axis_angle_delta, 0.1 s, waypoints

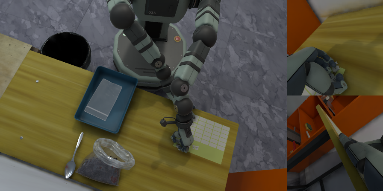R 566 126 655, 35 24 -90, 74 52 43, 25, tips 46 87 62, 23 120 81, 4 129 85, -15 121 82. L 735 98 700, 23 -27 -93, -75 -66 1, 10, tips 14 -23 90, 14 -56 91, 5 -36 63, -8 -34 55. Camera 890 -102 1715, -34 5 -94, -5 100 7

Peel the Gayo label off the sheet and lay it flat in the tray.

right position: 0.0 0.0 0.0; rotation: -0.47 0.88 -0.07 0.1; gripper: 2.5; thumb: 0.0 0.0 0.0; index: 0.0 0.1 0.0; middle: 0.0 0.0 0.0; ring: 0.0 0.0 0.1
left position: 0.2 0.2 -0.2; rotation: 0.24 -0.27 -0.93 2.7; gripper: 0.7; thumb: 0.0 -0.2 0.0; index: 0.0 0.2 0.0; middle: 0.0 0.0 -0.1; ring: 0.0 0.0 0.0
